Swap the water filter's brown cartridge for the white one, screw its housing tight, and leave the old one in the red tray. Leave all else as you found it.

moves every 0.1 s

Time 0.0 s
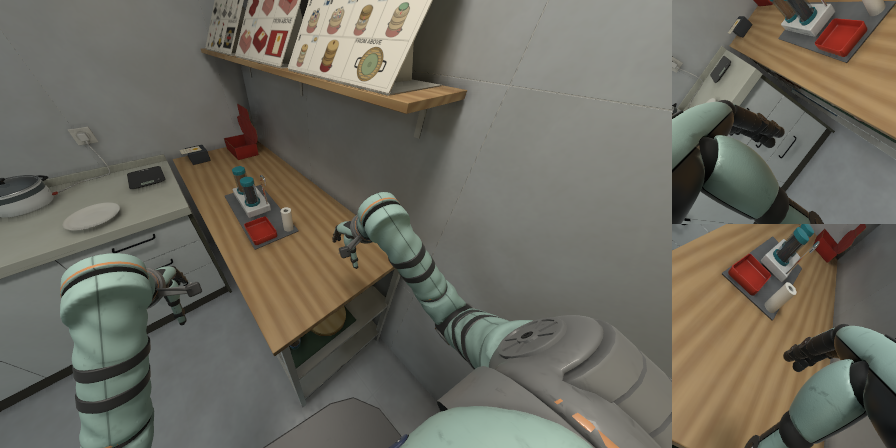C541 R508607345500600500454500589081t513490603i518589604m503590605e566615302 L422607311500600500546500411080t513510603i518411604m503410605e429618242 E472539

R500498499 L500499499
E510503
E535511
E568522
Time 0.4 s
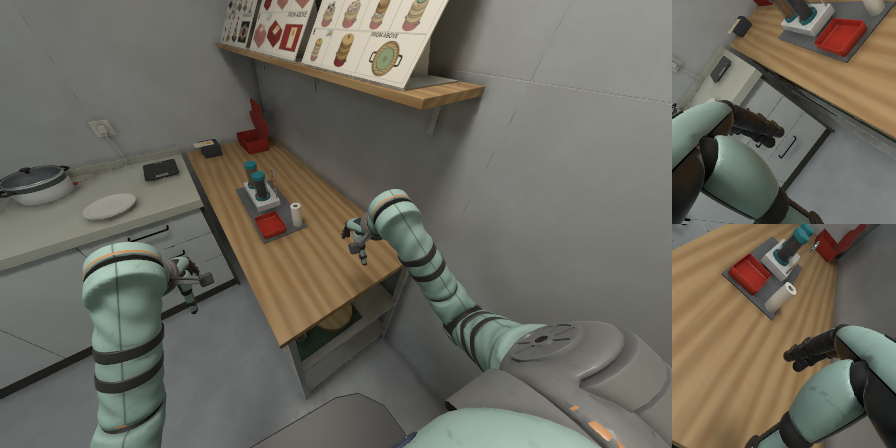C543 R517607345499600500461500592081t513490603i518589604m503590605e572614297 L429606317500600500539500408080t513510603i518411604m503410605e430617248 E477541

E595530
E605534
E596531
E568522
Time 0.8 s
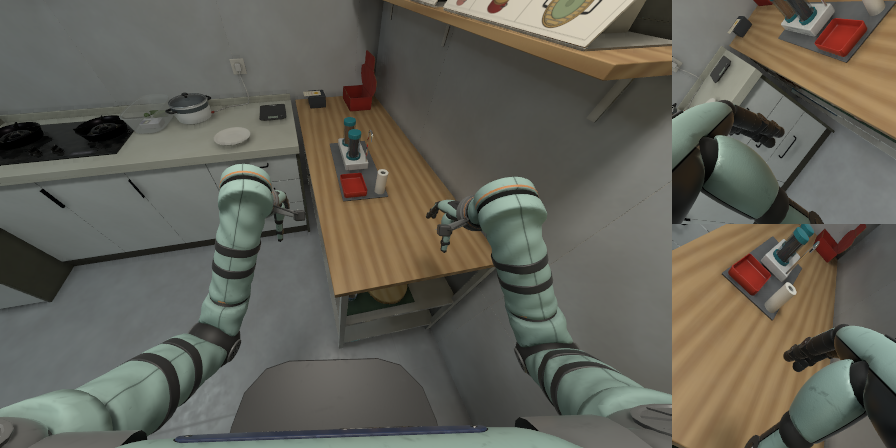C551 R564604328499600500503500600081t513490603i518589604m503590605e594611262 L473603340500600500497500400080t513510603i518411604m503410605e445614277 E501548

hold
hold
L499498499
hold
hold
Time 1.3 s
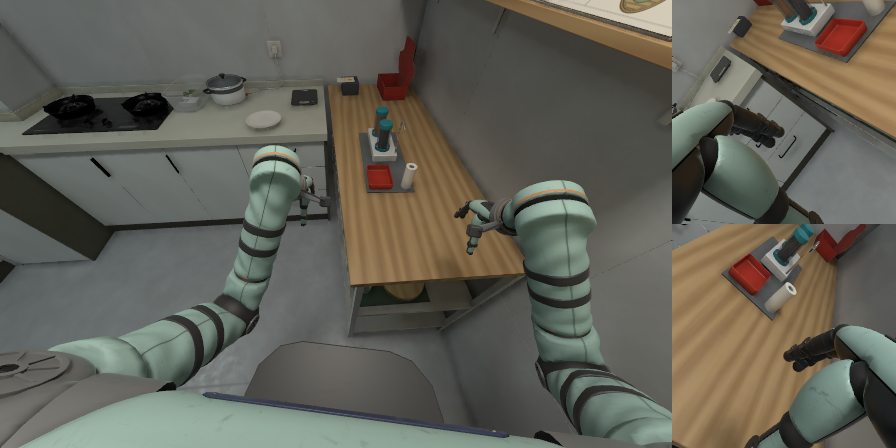C552 R572603323499600500511500599081t513490603i518589604m503590605e596611254 L482603342500600500489500401080t513510603i518411604m503410605e449614282 E506550

hold
hold
B501502498
B503508492
B505515483
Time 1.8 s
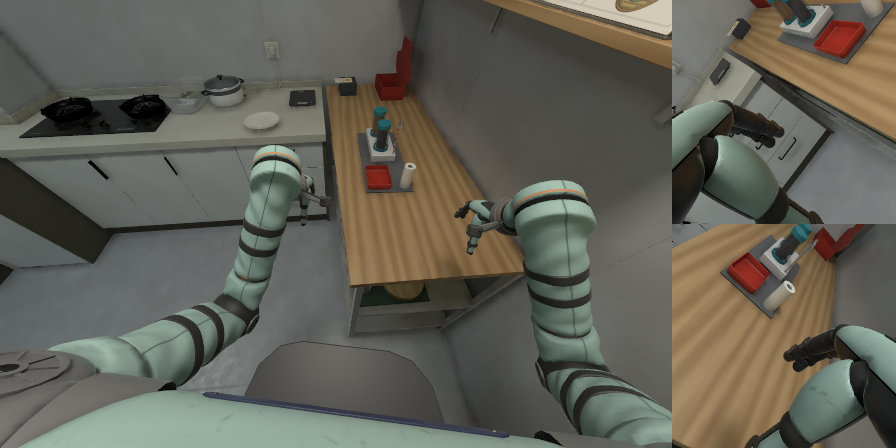C552 R572604323499600500512500599081t513490603i518589604m503590605e595611255 L482602343499600500489500401080t513510603i518411604m503410605e448614282 E506550

B508522475
B511529467
R496498500 B514536460
B517543453
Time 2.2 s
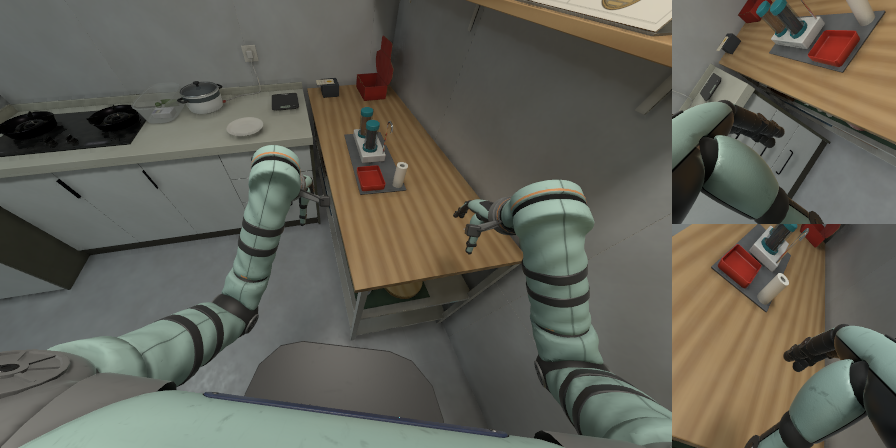C552 R572603323499600500511500599081t513490603i518589604m503590605e597611256 L481603343500600500489500401080t513510603i518411604m503410605e449614280 E506550

B519548446
B522552441
B524556437
B525560433
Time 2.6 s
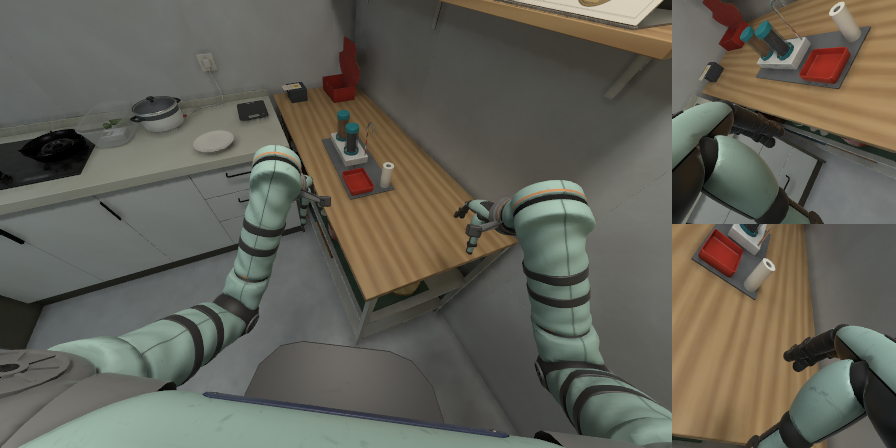C552 R572603323499600500511500599081t513490603i518589604m503590605e598611256 L482603343500600500489500401080t513510603i518411604m503410605e450614280 E506550

B526562429
B527563427
B527564427
B527565427
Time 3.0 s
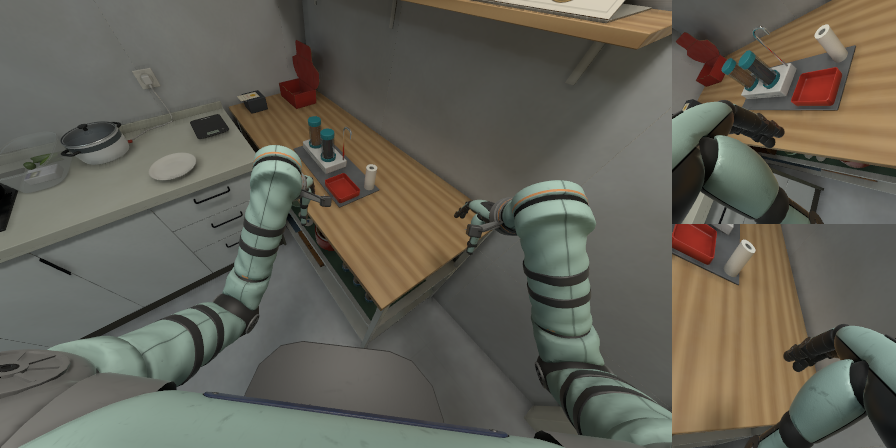C552 R573603323499600500512500599081t513490603i518589604m503590605e599611256 L482603343500600500489500401080t513510603i518411604m503410605e451614279 E506550

B527564428
B526562430
B525559433
B523556437
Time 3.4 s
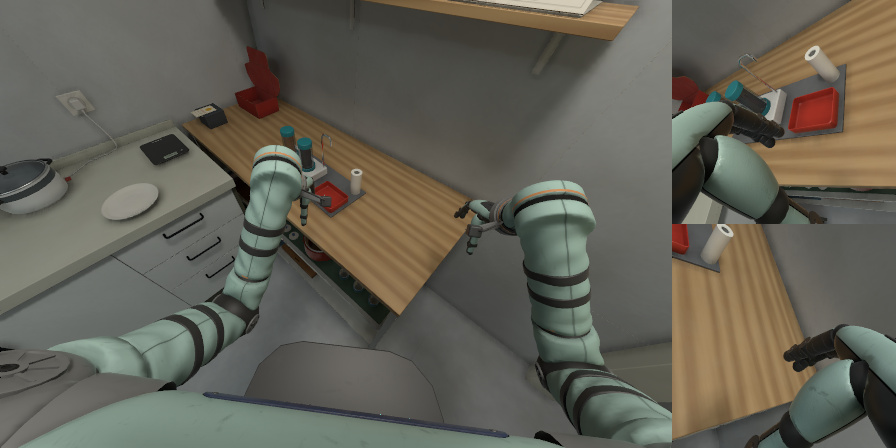C552 R573603323500600500512500599081t513490603i518589604m503590605e599611255 L482603343500600500489500401080t513510603i518411604m503410605e452614279 E506550

B521552442
B519547447
B517541453
B514535460
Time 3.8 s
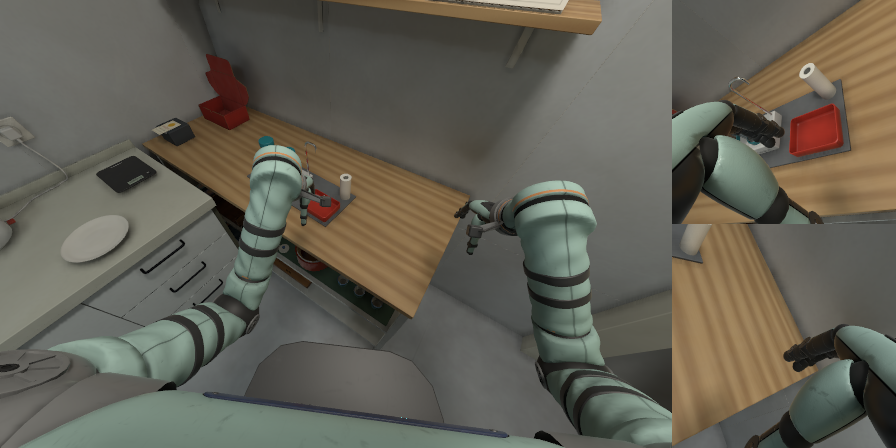C553 R573603323500600500512500599081t513490603i518589604m503590605e599611255 L482603342500600500489500401080t513510603i518411604m503410605e451614280 E506550

B511529468
B508522476
B506515484
B503507492
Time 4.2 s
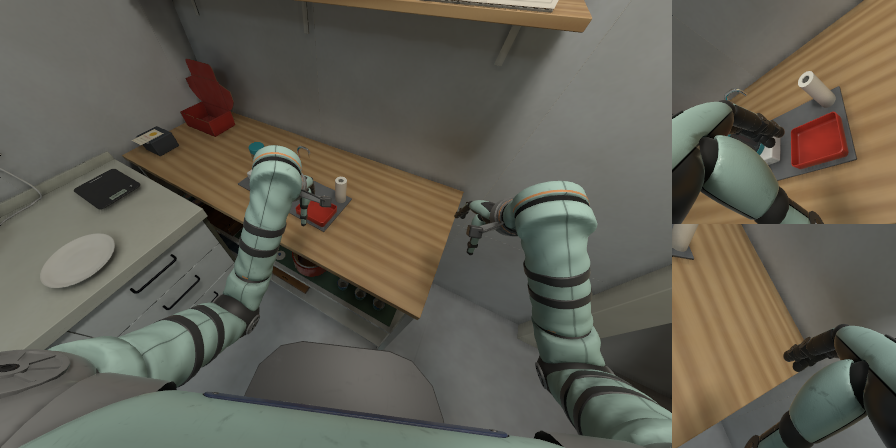C553 R573603322500600500512500599081t513490603i518589604m503590605e597611254 L482603342500600500489500401080t513510603i518411604m503410605e450614281 E506550

B501504497
B503508497
B506515494
B509522491
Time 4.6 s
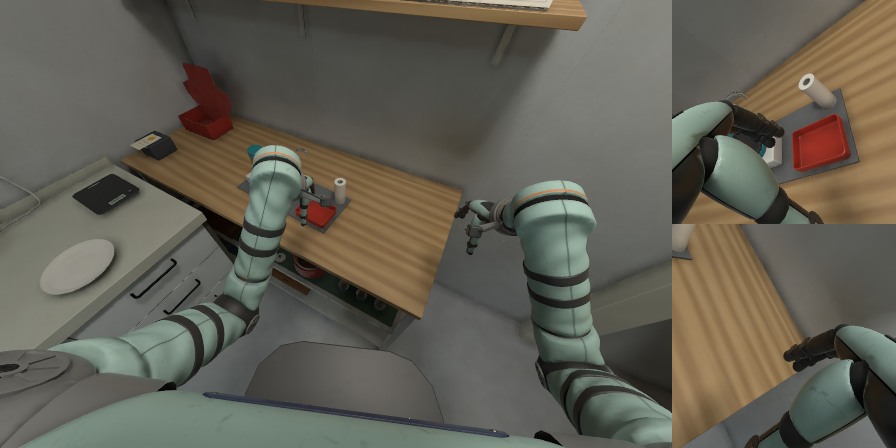C552 R572604323499600500511500599081t513490603i518589604m503590605e595611255 L481602343499600500489500401080t513510603i518411604m503410605e448614282 E506550

B511530488
B514537485
B517542482
B519547480
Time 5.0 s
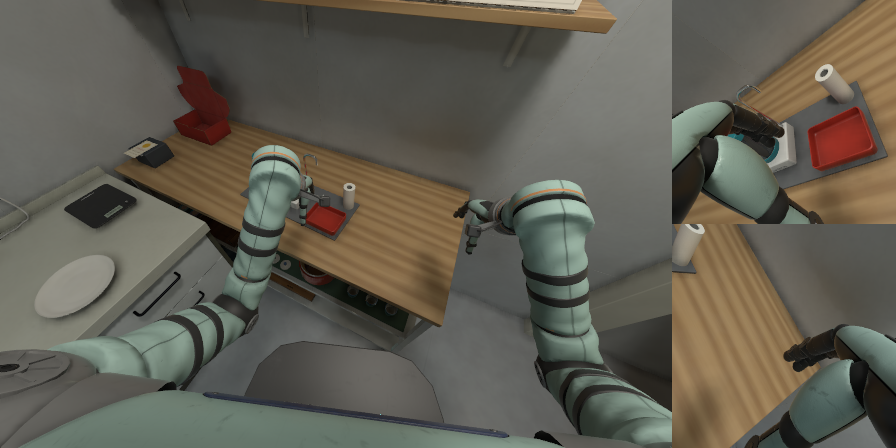C552 R572603323499600500511500599081t513490603i518589604m503590605e598611255 L482603343500600500489500401080t513510603i518411604m503410605e451614280 E506550

B521553478
B523557476
B524560475
B525563474
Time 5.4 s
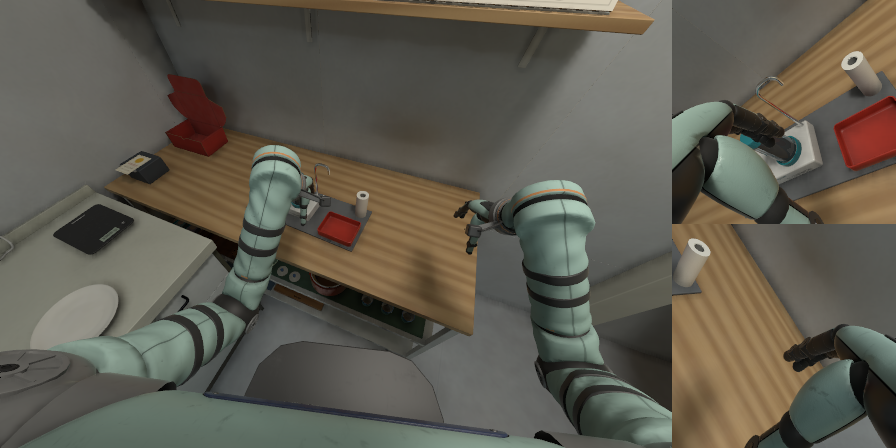C552 R572603323499600500511500599081t513490603i518589604m503590605e599611254 L482603343500600500489500401080t513510603i518411604m503410605e451614280 E506550

B526564474
B526565473
B526565473
B526564473
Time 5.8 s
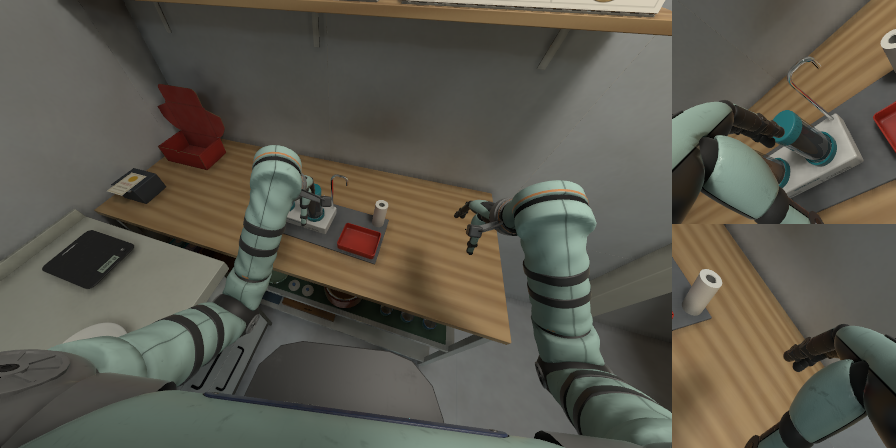C552 R573603323499600500512500599081t513490603i518589604m503590605e599611254 L482603343500600500489500401080t513510603i518411604m503410605e452614280 E506550

B525563474
B524560475
B523556477
B521551479
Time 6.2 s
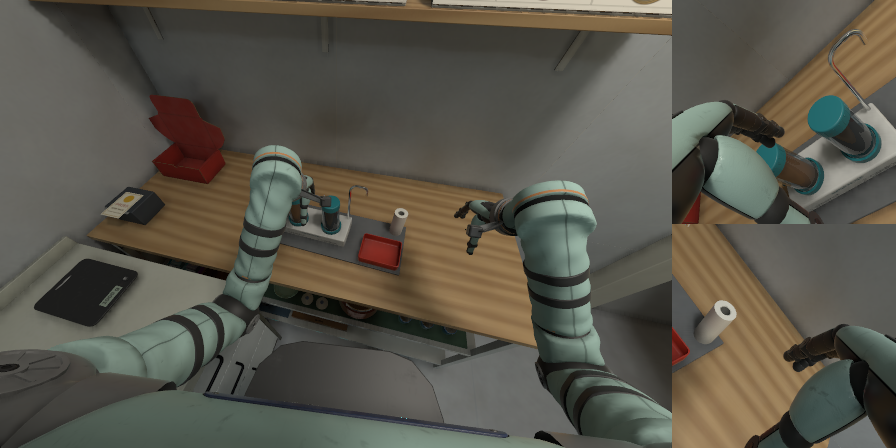C553 R573603323500600500512500599081t513490603i518589604m503590605e600611253 L482603342500600500489500401080t513510603i518411604m503410605e452614280 E506550

B518547480
B516541482
B514535486
B511529489
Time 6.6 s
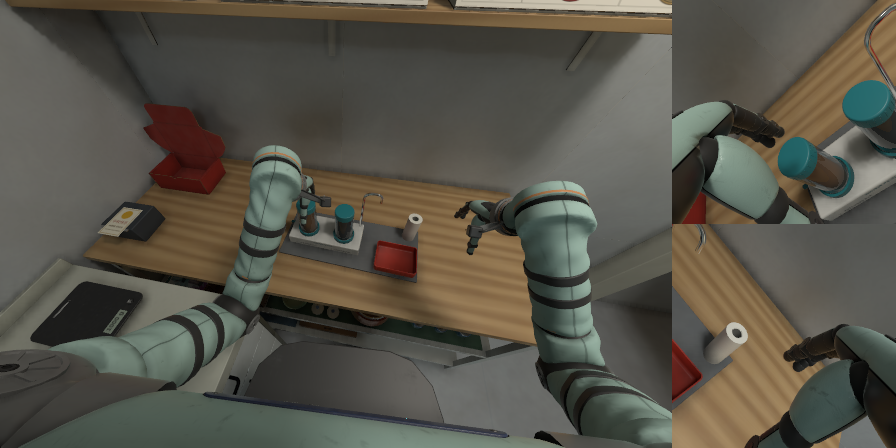C553 R573603322500600500512500599081t513490603i518589604m503590605e599611253 L482603342500600500489500401080t513510603i518411604m503410605e451614280 E506550

B508522491
B506514494
B503507497
hold
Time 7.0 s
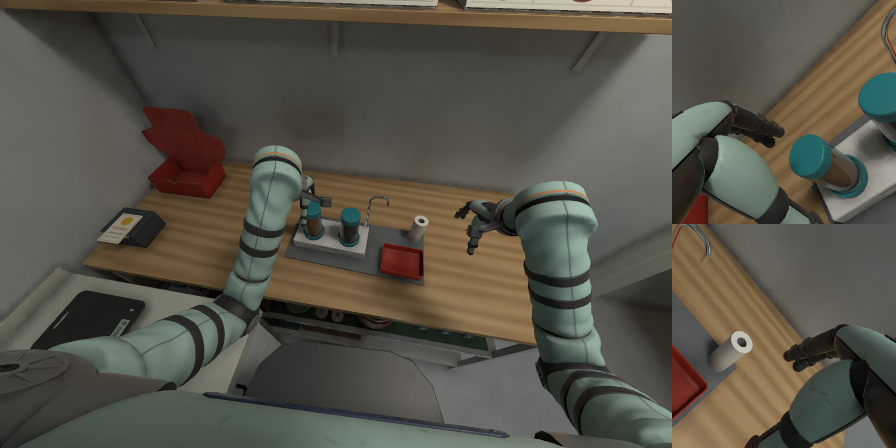C553 R573603322500600500512500599081t513490603i518589604m503590605e597611253 L483603342500600500489500401080t513510603i518411604m503410605e450614281 E506550

hold
hold
hold
hold
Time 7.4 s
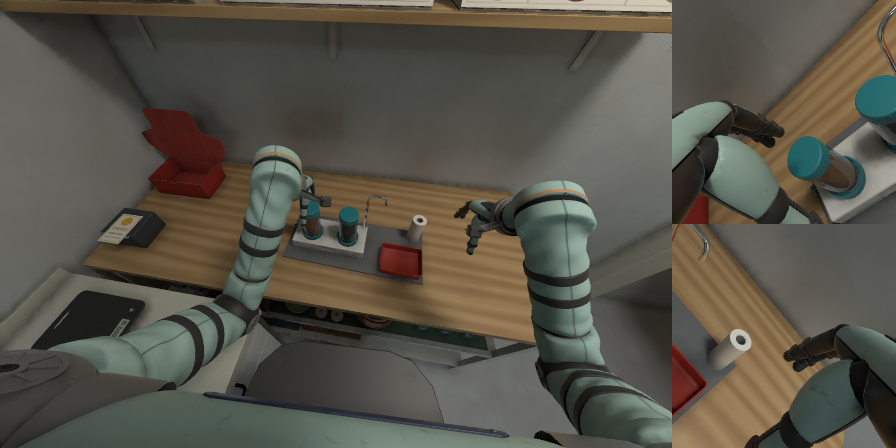C552 R572603323499600500511500599081t513490603i518589604m503590605e596611254 L482603343500600500489500401080t513510603i518411604m503410605e449614282 E506550

hold
hold
hold
L499502504500504500500t500499500i500501500m500501500e481497508
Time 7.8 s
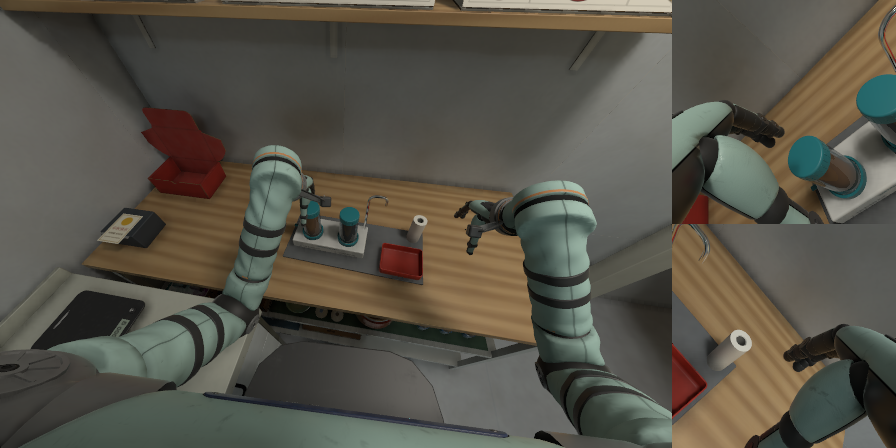C552 R572603323499600500512500599081t513490603i518589604m503590605e596611254 L482603343500600500488500401080t513510603i518411604m503411605e449614282 E506550

L498506510500509500500t500495501i500505501m500505500e464493514
L496510515500514500500t500496501i500505501e461491514
L496512518500517499500t500496501i500503501m500501500
L496513519500517499500i500501500m500502500
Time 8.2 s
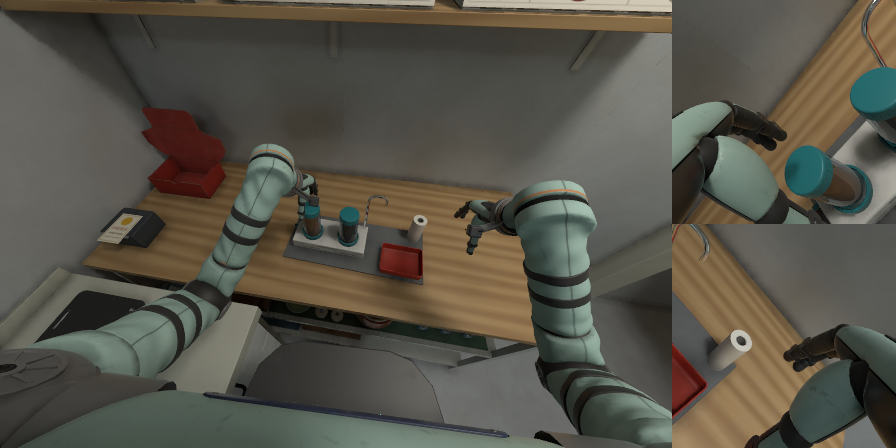C553 R573603323499600500512500599081t513490603i518589604m503590605e596611254 L482608350499600499467499406078t513506604i518416605m503414605e435610287 E506550

L496512518500517499500
L497512517501518499500
L498513516501518499500
L497512512501518499500
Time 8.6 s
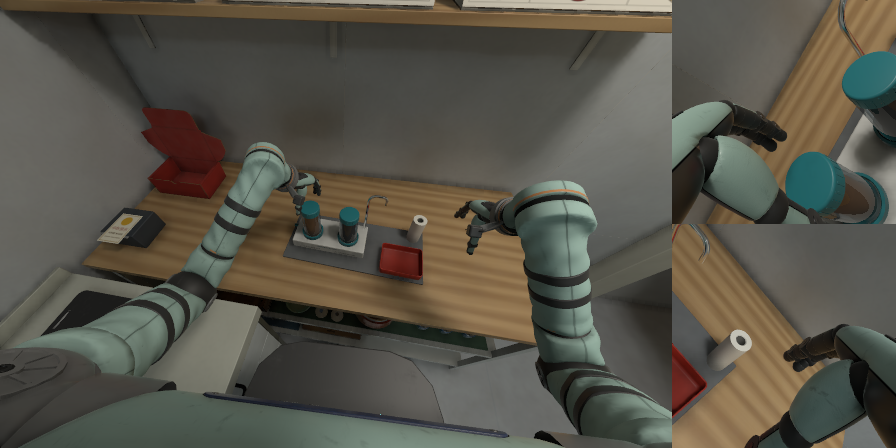C552 R572603323499600500512500599081t513490603i518589604m503590605e596611254 L481614357499600500446499416076t513505605i518416605m503416605e428607290 E506550

L497510508501518499500
L499509504500517499500
L499509502500517500500
L499508501501517500500
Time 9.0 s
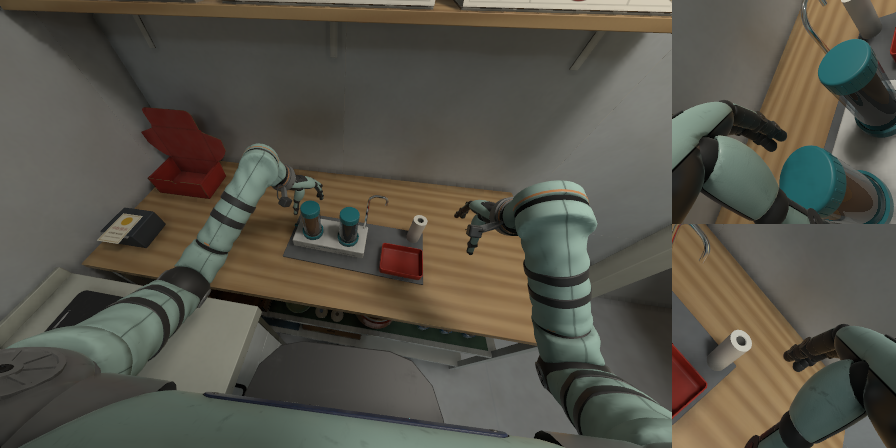C553 R572603323499600500512500599081t513490603i518589604m503590605e596611254 L480619360500600500423500436076t513505605i518416605m503416605e425605291 E506550

L500508500500517500500
L500508499500517500500
L500509499500517500500
L499508499500516499500
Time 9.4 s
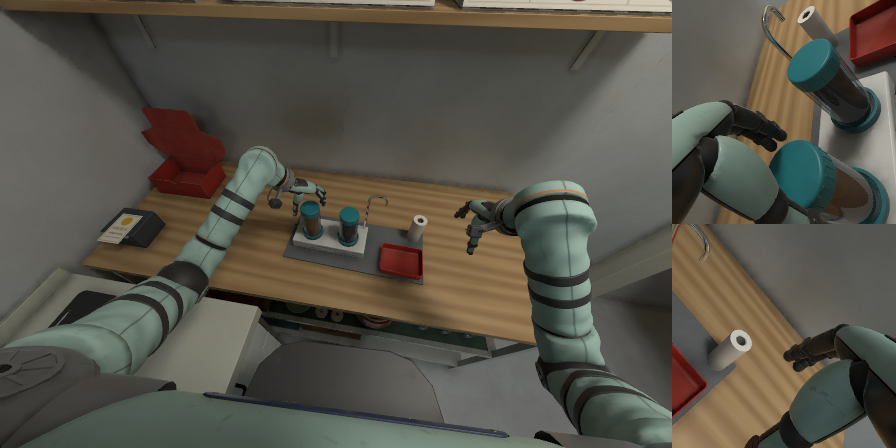C553 R572603323499600500512500599081t513490603i518589604m503590605e596611254 L480624360500600500409500458076t513505605i518416605m503416605e424604292 E506550

L499506499500516499500
L500503499500525500500e507490511
L500501499500536501500
L500500499500544500500
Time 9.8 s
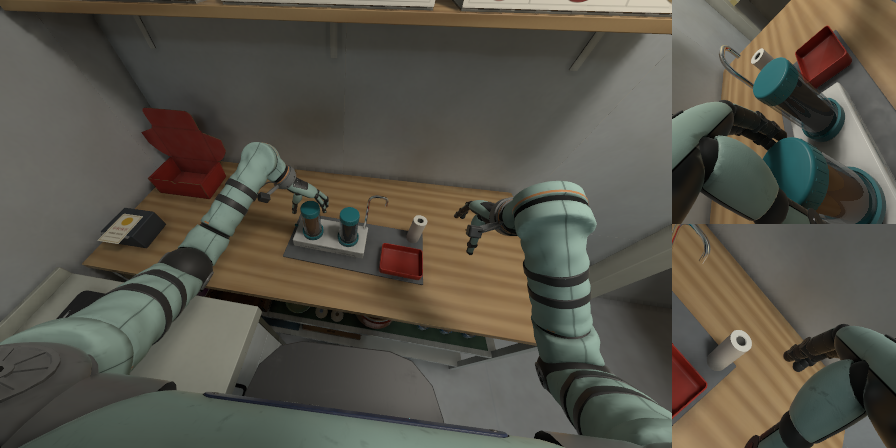C552 R572603323499600500511500599081t513490603i518589604m503590605e596611254 L480626360500600500400500501076t513505605i518416605m503416605e427599298 E506550

L500499499500549500500
L500499499500549500500
L500499499500546500500
L500498499501537500500
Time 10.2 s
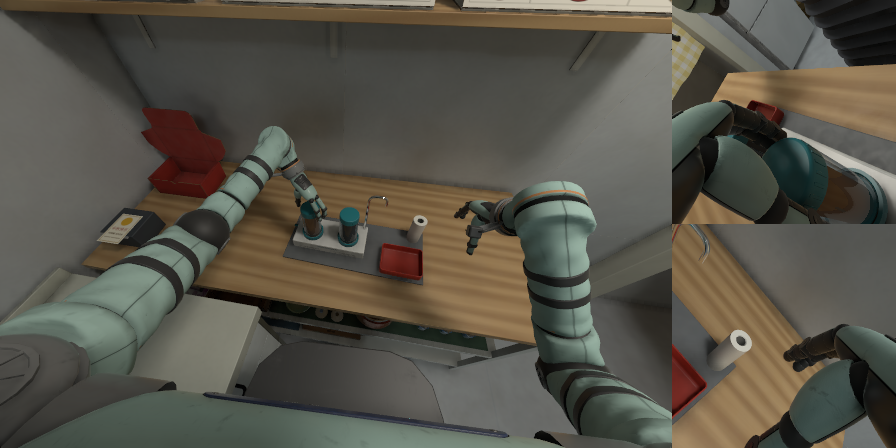C553 R572603322499600500512500599081t513490603i518589604m503590605e596611254 L480626360501600500425501566076t513505605i518416605m503416605e437585309 E506550

L500498498501526501500
L500498498500513501500
L499498498500504501500
hold
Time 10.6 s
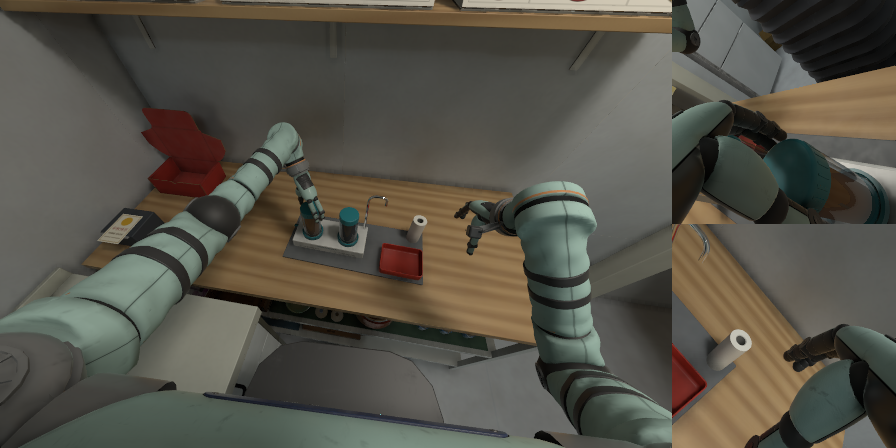C552 R572603322499600500512500599081t513490603i518589604m503590605e596611254 L480626360500600500438500579076t513505605i518416605m503416605e443579312 E506550

hold
hold
hold
hold
L499497497
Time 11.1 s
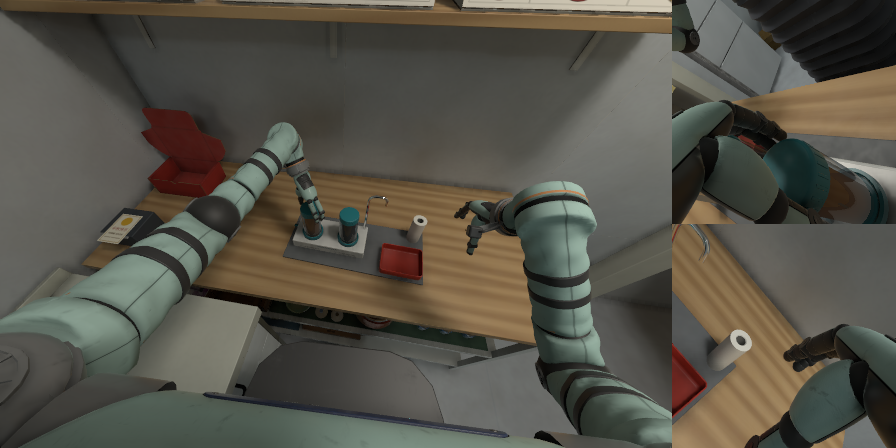C553 R572603322499600500512500599081t513490603i518589604m503590605e596611254 L480626360500600500438500578076t513505605i518416605m503416605e443579312 E506550

hold
hold
hold
hold
Le496494503
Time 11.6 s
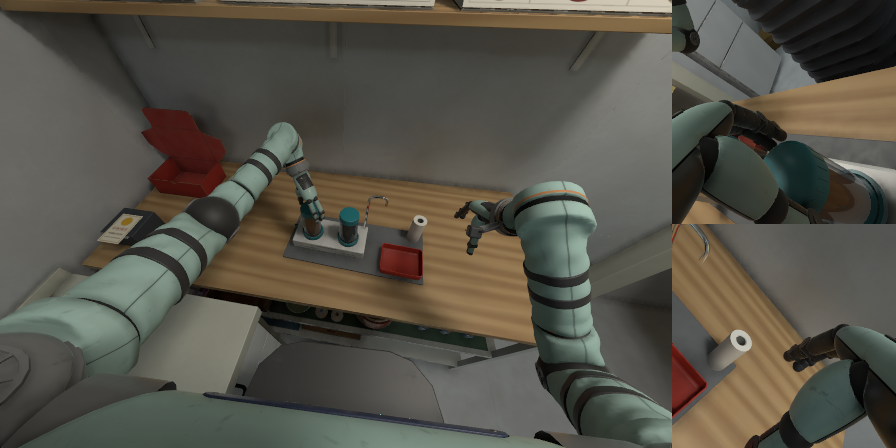C553 R572603322499600500512500599081t513490603i518589604m503590605e596611254 L480626359500600500438500578076t513505605i518416605m503416605e443580312 E506550

Le491489505
Le490486506
Le492484506
Le494484506
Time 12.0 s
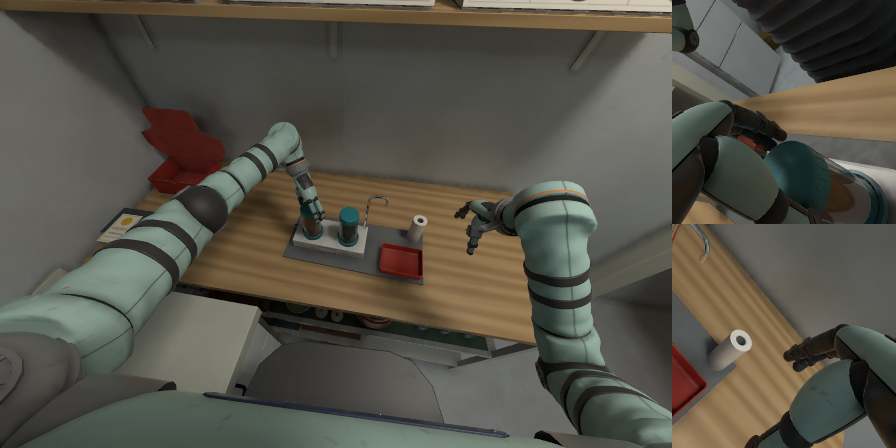C553 R572603322499600500512500599081t513490603i518589604m503590605e596611254 L480626359500600500438500578076t513505605i518416605m503416605e438574314 E506550

Le496483505
Le498483505
Le500483505
L500498498i500501500e502483505
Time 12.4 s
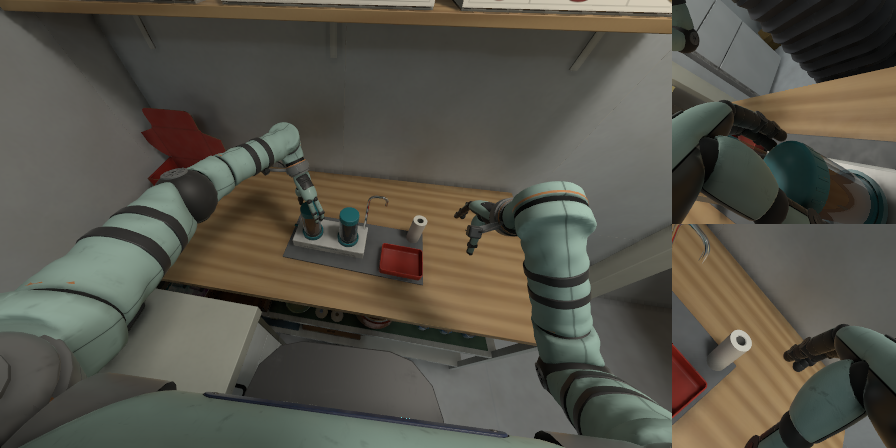C552 R572603322499600500512500599081t513490603i518589604m503590605e596611254 L480626359500600500438500578076t513505605i518416605m503416605e436567316 E506550

L500498499500499500500t500496500i500506500m500505500e502488503
L499498500500498500500e502497501
L500498500500498500500t500496500i500505500m500505500e502503499
L500498500t500496500i500505500m500505500
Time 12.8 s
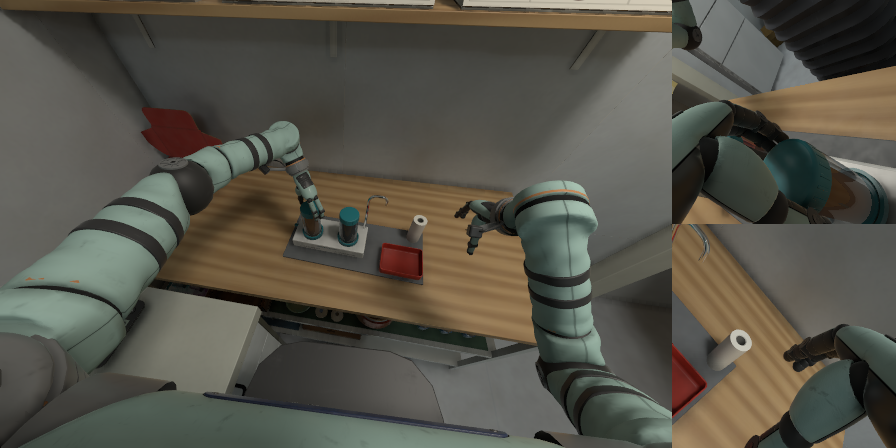C553 R572603322499600500512500599081t513490603i518589604m503590605e596611254 L480626360500600500436500577067t513501605i518422605m503421605e436564317 E506550

Lt500496500i500505500m500505500
Lt500496500i500505500m500505500
Lt500496500i500505500m500505500
Lt500496500i500505500m500505500
Lt500496500i500505500m500505500
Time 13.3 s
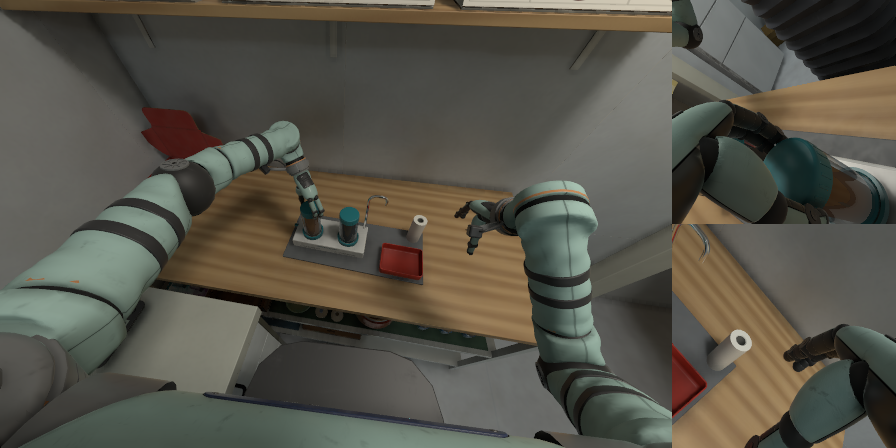C553 R572603322499600500512500599081t513490603i518589604m503590605e596611254 L480626360500600500436500577053t513495605i518429605m504429605e437564317 E506550

Li500500501m500505500
Lt500494500i500505500m500502500
Lt501480498i500514499m500506499
L499499499500498500500t502467494i499523496m500511498
L499499499500495500500t502465492i499524495m500512497
L499499499500488499500t502464491i499526494m500514497e486507497
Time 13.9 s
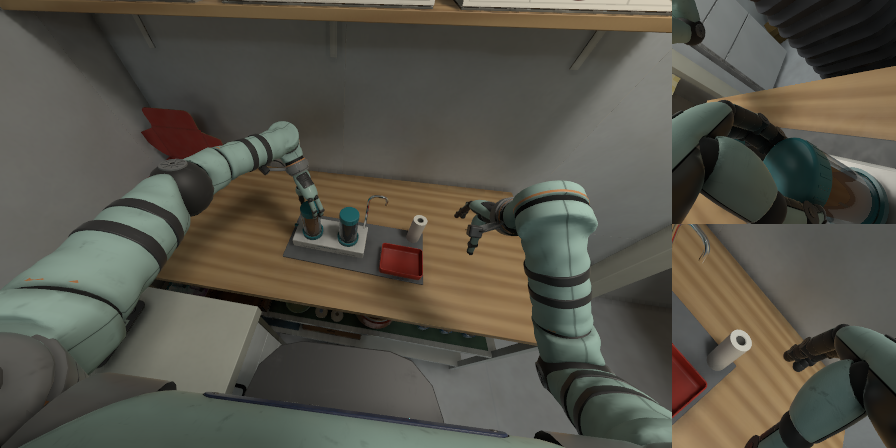C553 R572603322499600500512500599081t513490603i518589604m503590605e596611254 L480626360499600500433500575050t512493605i518430606m503430605e435564317 E506550

L500499499500480499500e475512493
L500499499500468500500t506464491e462514489
L500499501500454500500t509464491i498524495
L499498501501446500500
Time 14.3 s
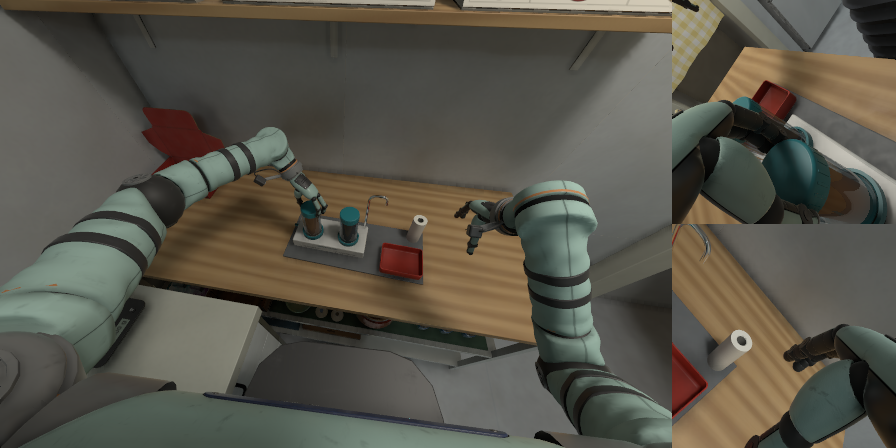C552 R572603323499600500512500599081t513490603i518589604m503590605e596611254 L480626360499600500407499537049t509492604i519431605m504430605e420568313 E506550

L498499501501443500500
L498499500501446499500
L498499499501451499500
L498499499500454499500
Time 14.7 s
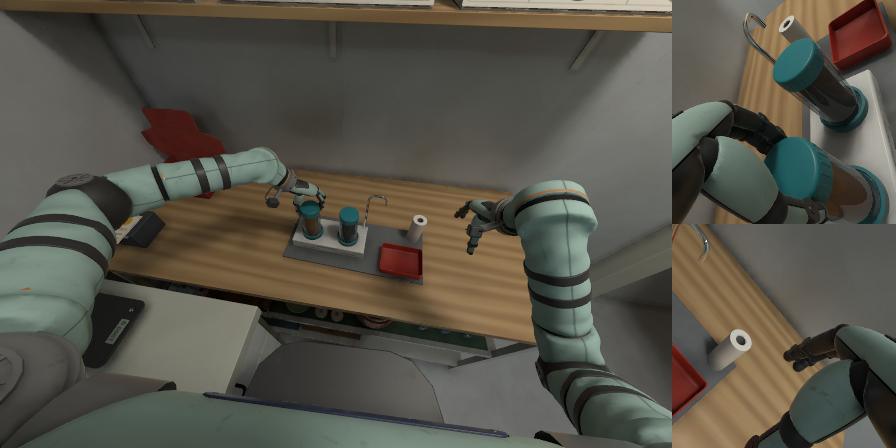C552 R572603323499600500512500599081t513490603i518589604m503590605e596611254 L480626360499600500409499458049t515492605i518430605m503430605e404562308 E506550

L498499498500455499500e496486500
L498499498500456499500
L498499498500453500500
L498499498501448500500
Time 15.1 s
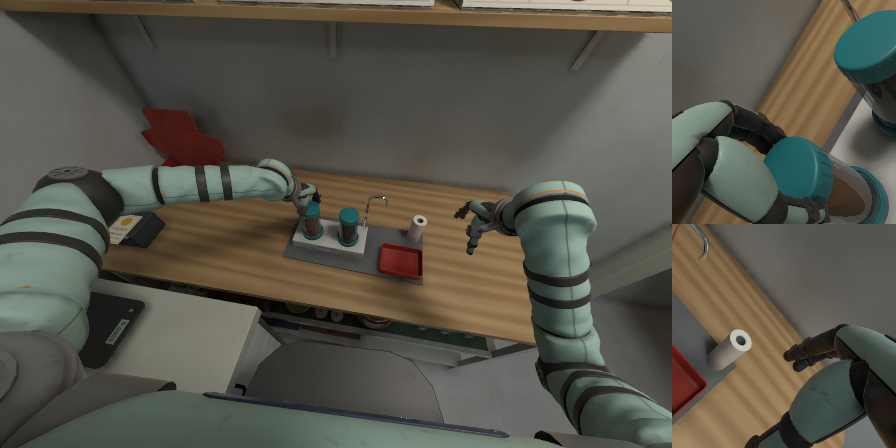C553 R572603322499600500511500599081t513490603i518589604m503590605e596611254 L480626360500600499456499410049t515492605i518430606m503430605e405561308 E506550

L498499498501445500500
L499498498501444501500t500465491i498527494e537509514
L499498498500444501500
L499499498500445501500e546501514
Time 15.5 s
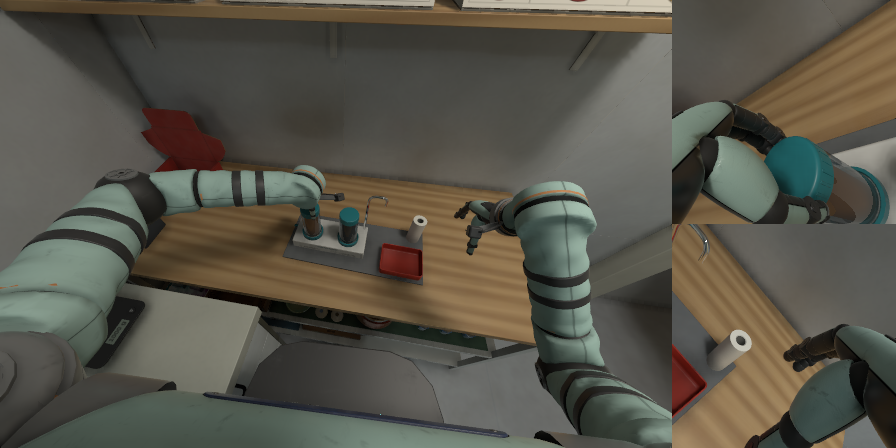C553 R572604322499600500512500599081t513490603i518589604m503590605e596611254 L480626360501600500537499407049t516492605i517430605m503430605e419566313 E506550

L499498498500459501500
L499498497500477501500
L498498497500488501500
L498498497500491501500t499465491i500526494m501514497
